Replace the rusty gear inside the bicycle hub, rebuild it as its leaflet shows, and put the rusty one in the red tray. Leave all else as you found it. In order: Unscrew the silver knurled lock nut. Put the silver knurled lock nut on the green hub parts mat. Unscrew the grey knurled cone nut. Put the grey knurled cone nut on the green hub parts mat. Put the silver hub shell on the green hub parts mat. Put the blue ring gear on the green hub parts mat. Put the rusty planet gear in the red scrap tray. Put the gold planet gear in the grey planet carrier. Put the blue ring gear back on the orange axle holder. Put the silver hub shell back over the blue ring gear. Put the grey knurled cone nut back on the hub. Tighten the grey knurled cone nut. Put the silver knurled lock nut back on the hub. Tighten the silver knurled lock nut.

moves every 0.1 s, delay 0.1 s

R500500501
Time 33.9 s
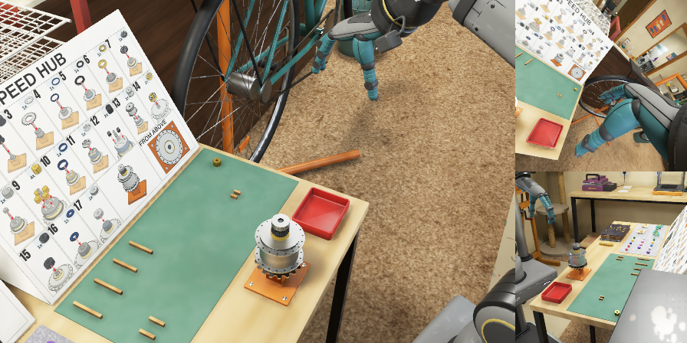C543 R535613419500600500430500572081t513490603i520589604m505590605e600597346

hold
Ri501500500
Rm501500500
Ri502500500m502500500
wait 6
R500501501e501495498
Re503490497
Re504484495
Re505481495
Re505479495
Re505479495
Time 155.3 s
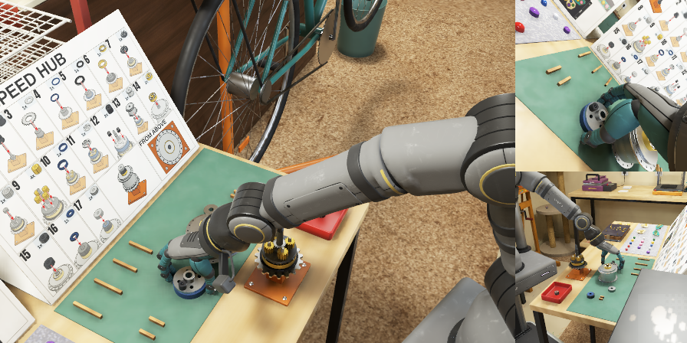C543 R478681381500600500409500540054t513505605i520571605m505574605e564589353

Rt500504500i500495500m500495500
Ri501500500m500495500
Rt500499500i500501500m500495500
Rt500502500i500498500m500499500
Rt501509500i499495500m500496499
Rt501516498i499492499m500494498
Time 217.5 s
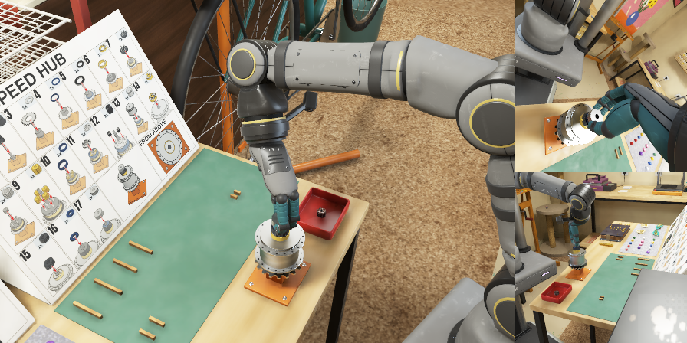C543 R512649386500600500522500402019t513524604i520555605m505556605e569590371

Re490500485
R500500501500505500500e494499486
R500500501500520500500e505495487
R500500501500539500500
R500500500500558500500
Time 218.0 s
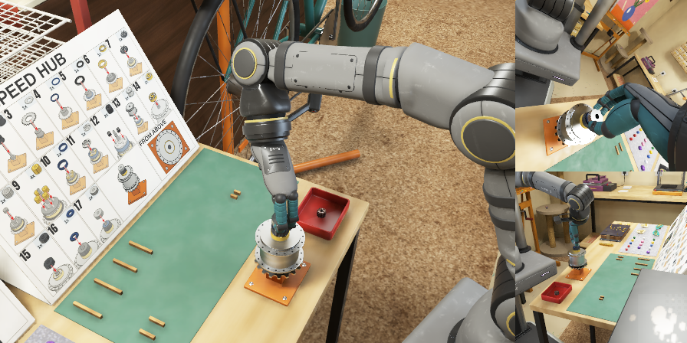C543 R512649386500600500505500400019t512524604i520555605m505556605e569589366

R500500500500570500500
R499500500500576500500
R499500501500578501500
R499500501500578501500
R499500501500577501500
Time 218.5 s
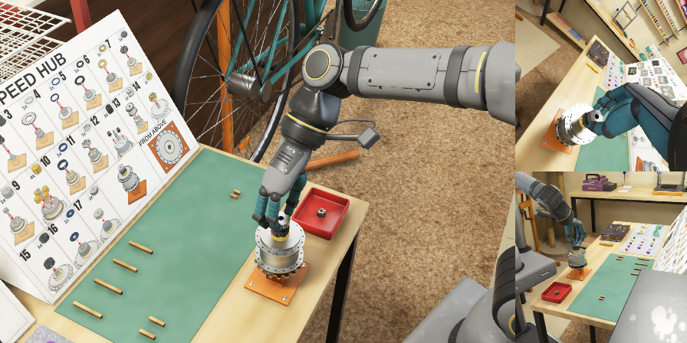C543 R513650386501600500417501444019t512524604i520555605m505555605e592583357

R499500501500576501500
R499500501500574501500
R499500501500572501500
R499500501500572501500
R499500502500573501500t502513496
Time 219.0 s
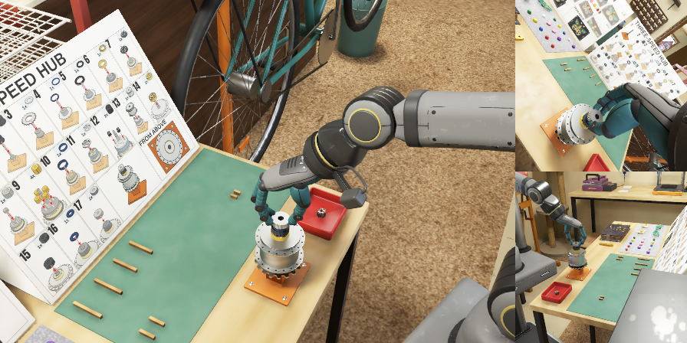C543 R512649386501600500410501543019t512524604i520555605m505556605e604586341

R499500502500576501500i499494498
R499500502501578501500e454509464
R499500502501579500500
R500500502501579500500e437509489
R500500501500579501500e430514492
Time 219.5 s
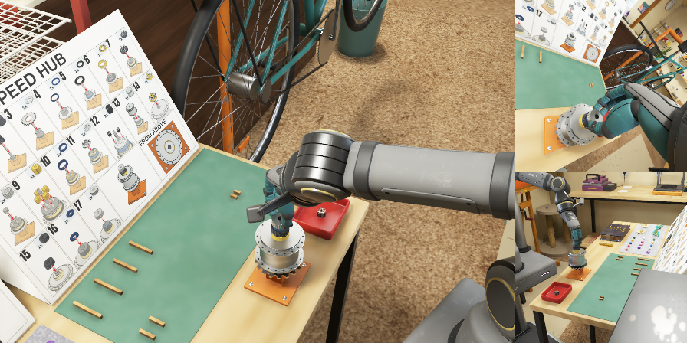C543 R512649386500600500485500599019t512524604i520555605m505555605e591588328

R500500501500579501500
R500500501500578500500
R500501501499570500500
R500501501499558500500t502512497i499495499m500495498e447525512
R501500500499540500500t501505499i500498499m500498499
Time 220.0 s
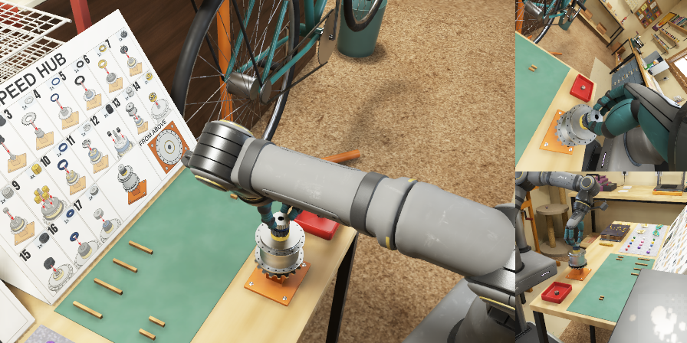C543 R512650386500600501584499555019t512524604i520555605m505555605e558600327

R501500500499524500500t500499500i500501500m500501500
Rt500499500
R500500500499500501500t500498500i500502500m500502500
R500500501499486501500t500498500i500503500m500503500
R500499501500472501500t500498500
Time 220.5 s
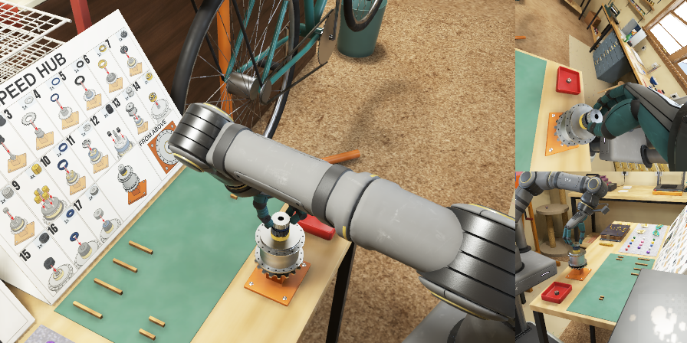C543 R512650386500600500592500540024t512521604i520557605m505557605e554601329

R501499501500454500500e542477494
R501499501500439500500t500498500
R500500501500429500500t501499500i500501500m500501500e571467506
R500500501500425500500t501499500e573474505
R499501500500424500500
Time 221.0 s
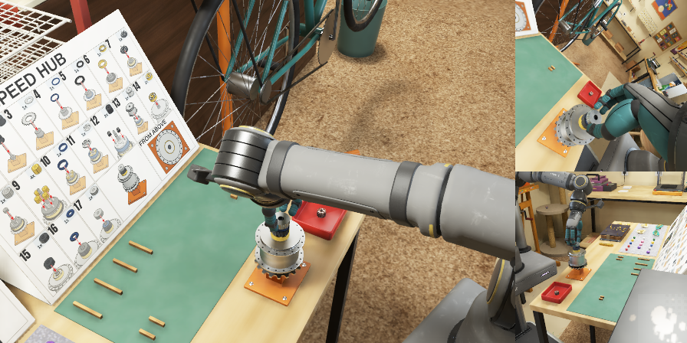C543 R512649386499600500535500594028t512519604i520559605m505560605e576590328

R500501500500423500500
R500501500500423500500
R500500500501422500500
R500500501501424501500
R500501502501426501500
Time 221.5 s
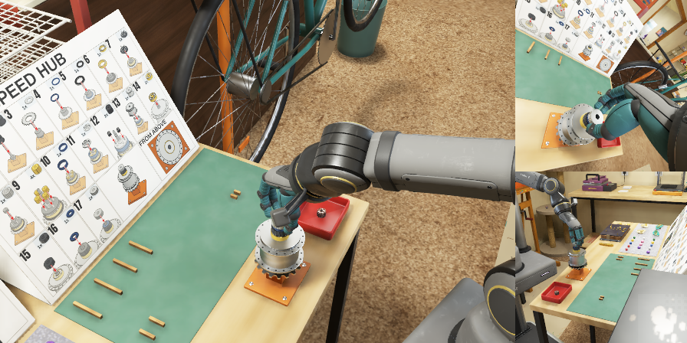C543 R512650385501600500433501574028t513519604i520559605m505560605e600587334

R500502502500428501500
R500502502500429500500
R500501502500428500500
R499499502500425501500
R499498502499423501500
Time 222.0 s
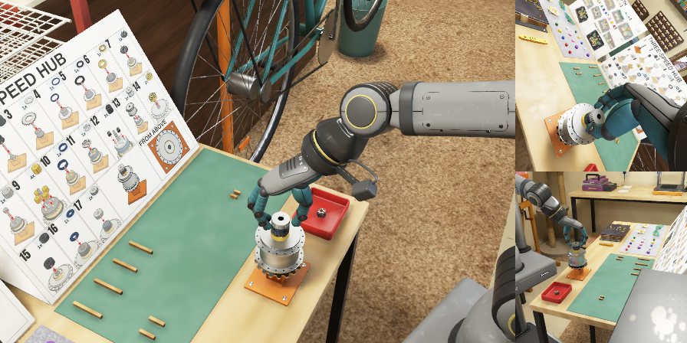C543 R513651386501600500400502493028t513519604i520559605m505560605e604585350

R499498502499422501500
R499498502499421501500
R499498501499421501500
R500499501499424500500t500504500i500497500m500497500
R501499501499431499500t500505500i500496500m500496500
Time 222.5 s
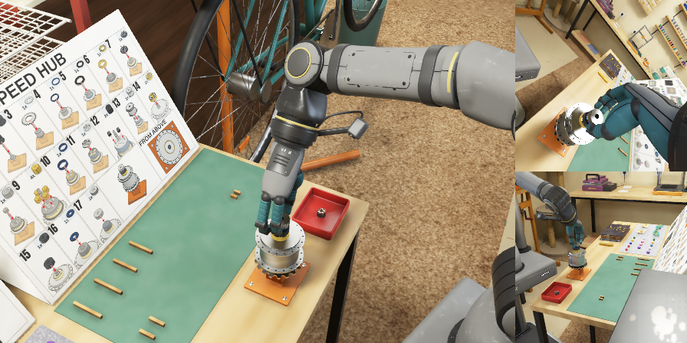C543 R512650386499600501471501404028t513519604i520559605m505560605e575586362

R501499501499444499500
R501499501499465499500t500499500i500496500m500496500
Ri500496500m500496500
Rt499501500i499500500m500501500
Rt500509498i499499499m500499499
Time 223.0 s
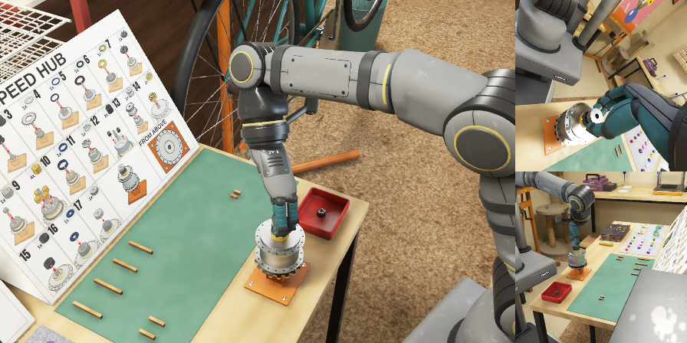C543 R512650386500600500521500402023t513520604i520555605m505555605e565590364

Rt501515497i499496499m500497499
R500499501500501500500t502517495i499493498m500494498
R500499500500513500500t502520494i499490498m500491497
R500499500500531500500t502520493i499490497
R501499500500551500500t502519494
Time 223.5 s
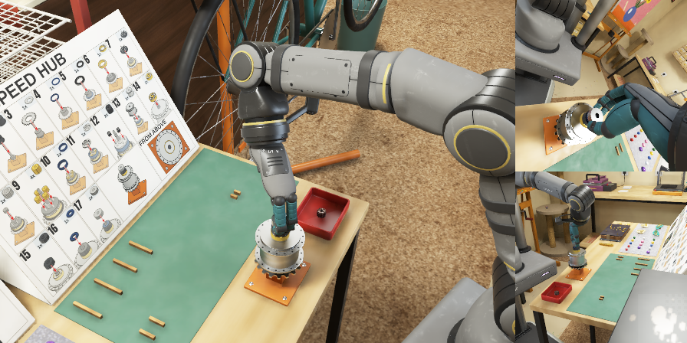C543 R512650386500600500509500400019t512524604i520555605m505555605e567589364

R501499500500566500500t502514496i499493498m500494498
R501499500500574501500t503517495i498492498m500493498
R501499500500577501500t504519494i498491497m500492497
R501499500499578501500t505521493i498490497
R501500500499578500500
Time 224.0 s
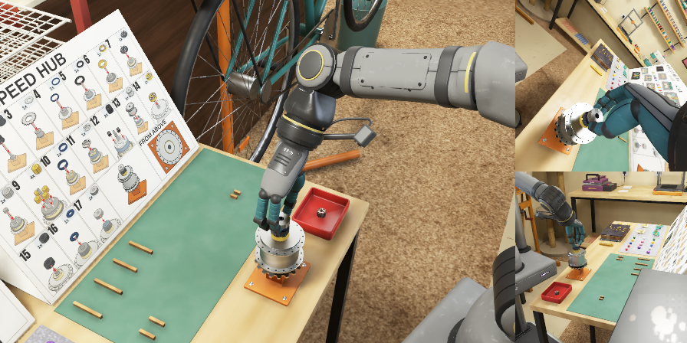C543 R512650386501600501422501438019t511523604i520555605m506554605e590583358

R501500499499577501500m499491496
R500499499500574501500
R500499500501572501500
R499499500501570501500
R499499500501570500500
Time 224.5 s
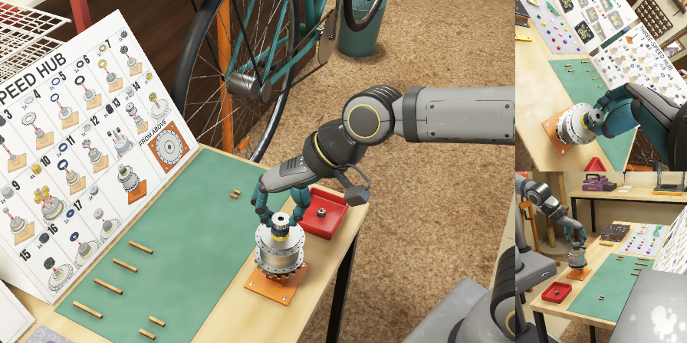C543 R512650386501600499407501537018t512524604i520555605m505555605e605585345

R499499500501572500500e472507453
R499500500501575500500
R499500501502578500500
R499500501502575500500
R499500501501566500500
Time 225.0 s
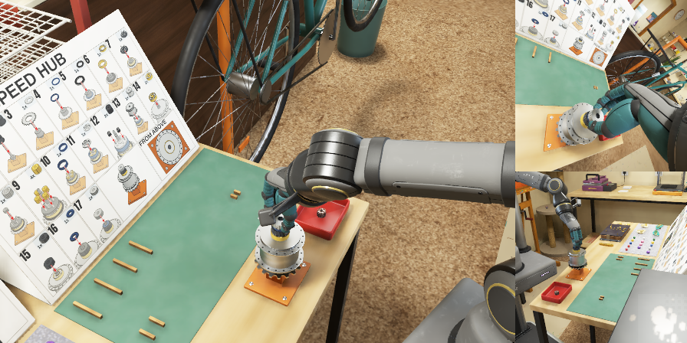C543 R512651386500600499485501599018t512524604i520555605m505555605e590587332

R500498501501557500500e456499520
R500497501500553500500e453508500
R500498501500558500500
R500500501500565500500
R499500501499563499500
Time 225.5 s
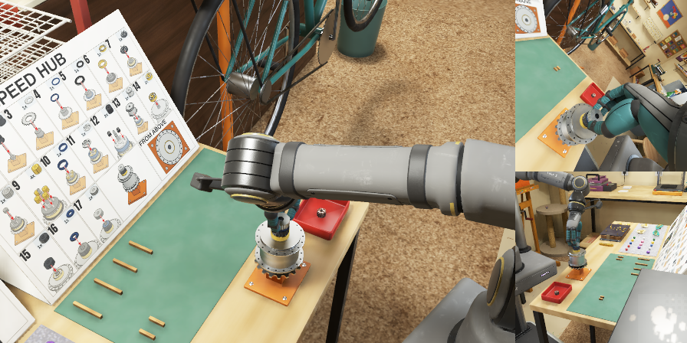C543 R512650386499600501563500578018t513524604i520555605m505554605e569591332

R499500501499553499500t503516495i499492498m500493498
R500500501499536500500t501505499i500497499m500498499e467518506
R500499501499521500500t500499500i500501500m500501500
R500499501499508500500t500498500i500501500m500501500
R500499501499497500500t501498500i499502500m500502500
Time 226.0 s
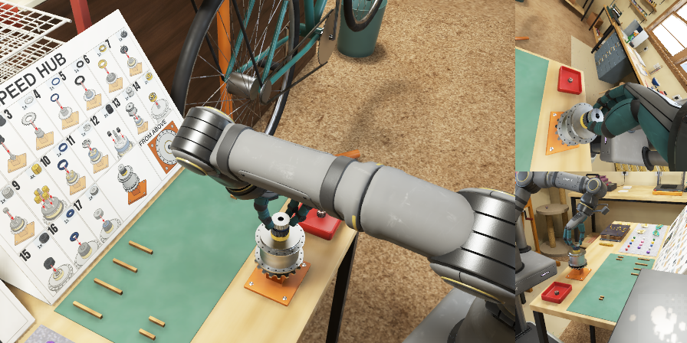C543 R512650386500600500593500537021t512522605i521556605m505556605e555599332

R501500501500483500500t501498500i500503500m500502500
R501499501500469500500t501497500i500504500m500503500
R501499501500451500500i500503500e546474500
R501498501500438500500i500501500m500501500
R500499501500434500500t500499500
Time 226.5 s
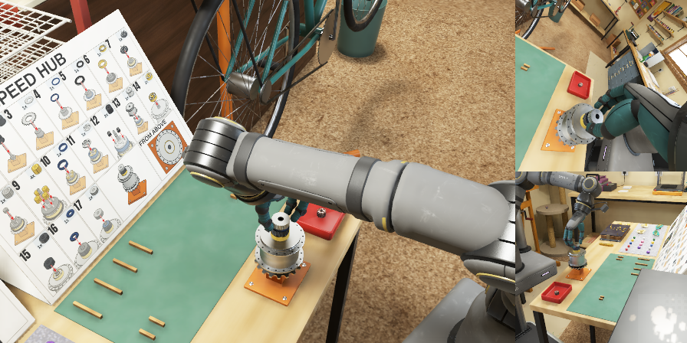C543 R512650386500600500567500574028t513519604i520560605m505560605e567592332

R500502500500438500500e561478514
R499503500500441499500m500501500e550492494
R499502500500437500500
R500499500500430500500e551503484
R501498501500425501500
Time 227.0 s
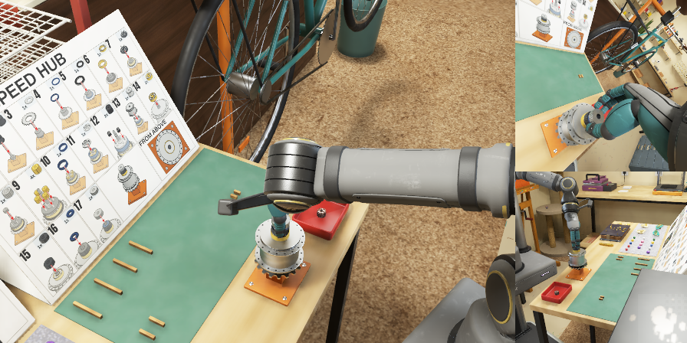C543 R512651386501600499483501599029t513519604i520560605m505560605e590587332

R501498501500423501500
R500498501500425502500
R500499502500427501500
R500500503500429501500
R499500503500429501500
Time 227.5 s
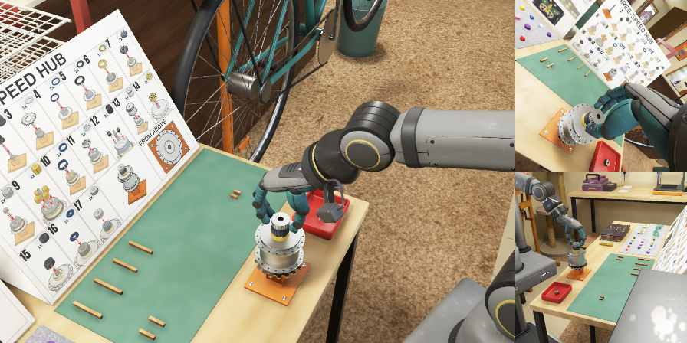C543 R513650385501600500406501534029t513519604i520560605m505560605e605585344

R499500502500427501500
R499500502500424501500
R499499502500422501500
R499498502500421501500
R499498501499421501500
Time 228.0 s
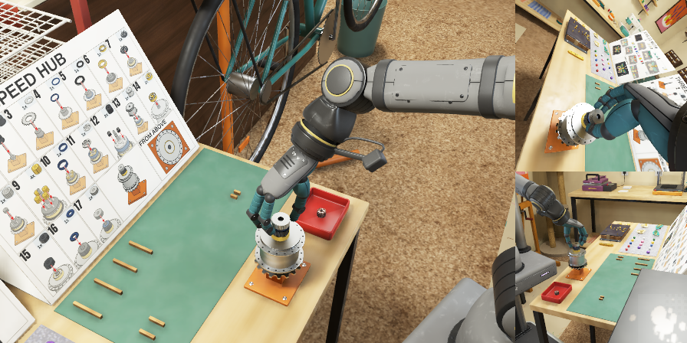C543 R512651386500600501424501435029t513519604i520560605m505560605e589584358

R500498501499421500500t499501500i500499500m500499500
R500499501499427499500t499505500i500495500m500495500
R501499501499434499500
R501500500499453499500t500505500i500495500m500495500
R501499500499473499500t500499500i499495500m500495500
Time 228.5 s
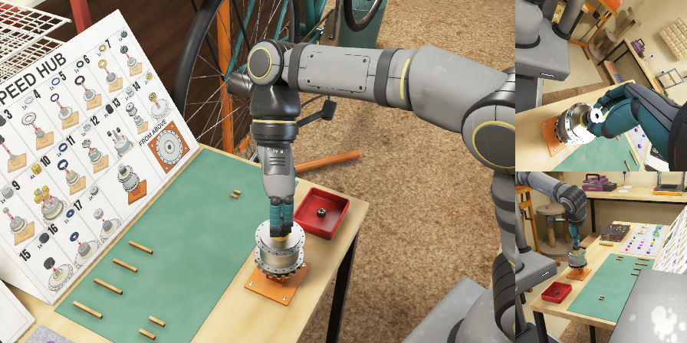C543 R512650386499600501505501400022t513522605i521556605m505556605e569588363

Ri499500500m500495500
Rt500502500i499498500m501500500
Rt501512497i499495498m500497498
Rt501519495i499491497m500495497
R500500501500505500500m500494497
R500500501500520500500m500493497
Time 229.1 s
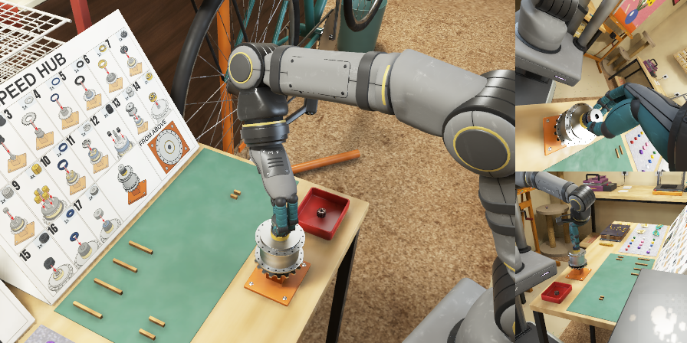C543 R512650386500600500520500402019t513523604i520555605m505554605e565590364

R500499501500539500500t502517495i499491498
R501499501500558500500
R501499501500569500500
R501499501500575500500t503518494m499492497
R501500500499577501500t503520493i498490496
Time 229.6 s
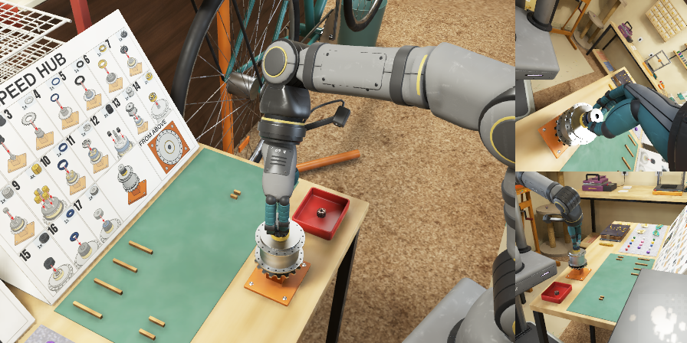C543 R512651386500600501457501410019t512523604i521554606m505554605e580585361

R501500500500578501500t504522492i498489496m499490496
R501500500500578501500
R500499500500575501500
R500499500500571501500t504521493
R500499500501569501500
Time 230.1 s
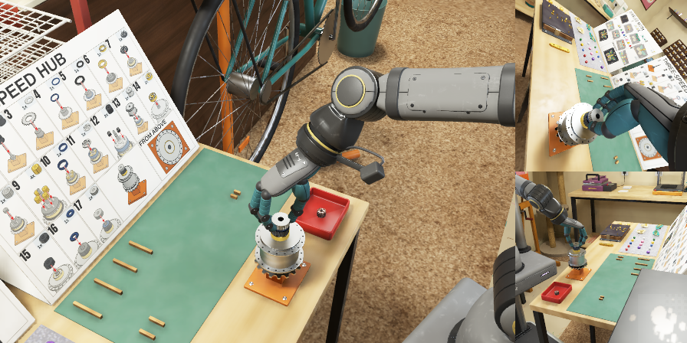C543 R512651386501600500400501496018t512524604i521554605m504554605e604585351

R499499500501568501500
R499499500501570500500
R499500500501573500500
R499500500501576500500e457503470
R499500501501578500500
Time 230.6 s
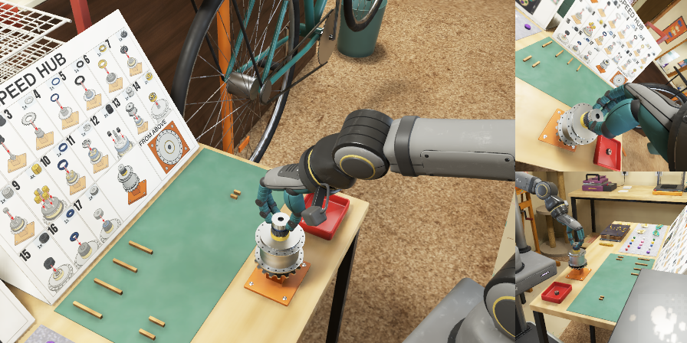C543 R512651386500600499433501574018t512524604i521554605m504554605e601586336

R499500501501572500500
R499500501501561500500
R500498501501551500500e461500521
R500497501501546500500e459510497
R500498501500553500500
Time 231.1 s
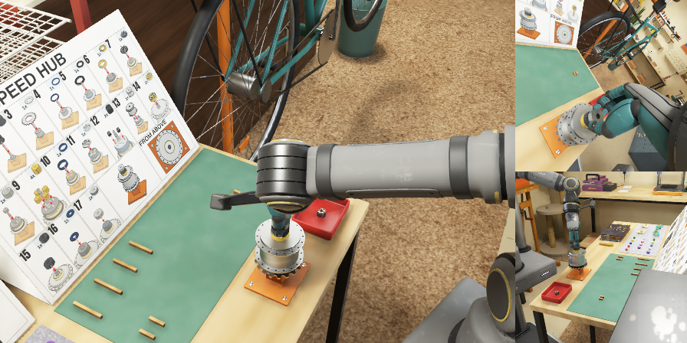C543 R512651386499600500527500596018t512524604i521554605m504554605e580586338

R500499501499562500500
R499500501499562499500
R499500501499555499500t504517495i498491498m500492497e446529497
R499500501499538499500t501507498i499496499m500497499
R500499501499523500500t500499500i500501500m500501500
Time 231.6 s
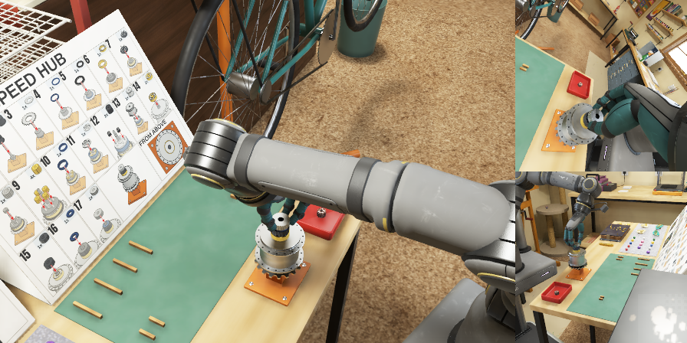C543 R512651386500600501588500548018t512524604i521555605m504554605e557598332

R500499501499509500500t500499500m500501500
R500499500499499500500t501498500i500502500m500501500
R500500501500485500500t501498500i500502500m500502500
R500499501500470500500t501496500i500504500m500504500
R501499501500452500500e545475500
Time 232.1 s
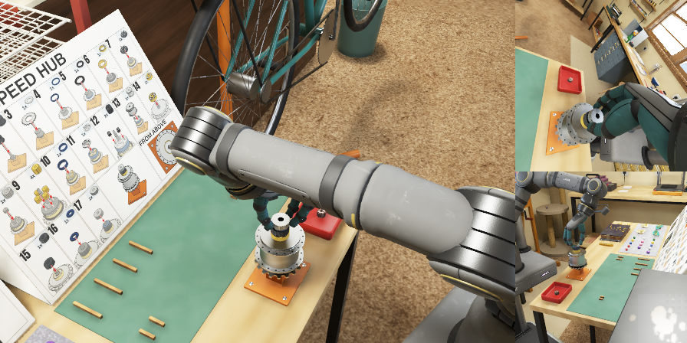C543 R512651386500600500592500540023t512521604i521557606m504556605e556599332

R501498501500438500500
R501499501500435500500t500499500m501501500
R500501500500439500500i499500500e561475520
R499503500500445499500e548490498
R499503500500442499500e545500481
